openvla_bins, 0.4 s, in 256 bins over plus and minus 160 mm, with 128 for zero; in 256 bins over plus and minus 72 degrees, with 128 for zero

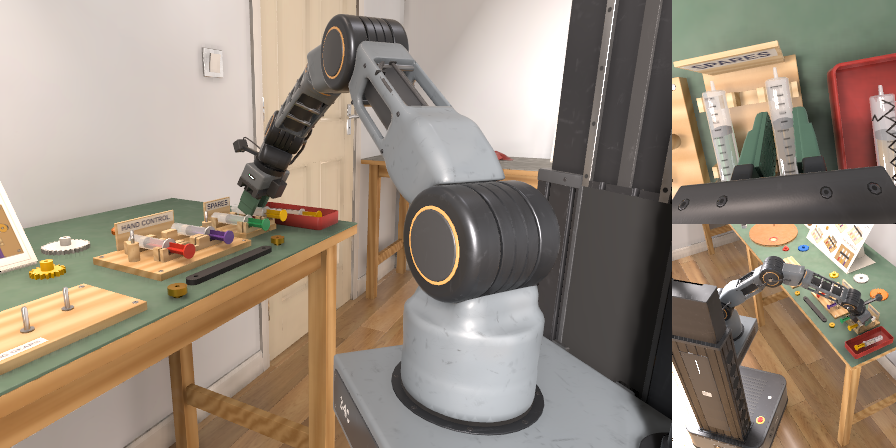R -187 -38 1021, -45 78 44, 47 -21 86, 20. Base. Camera 259, 1 -97 -24

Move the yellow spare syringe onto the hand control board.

124 95 111 128 128 128 37 128 128 128
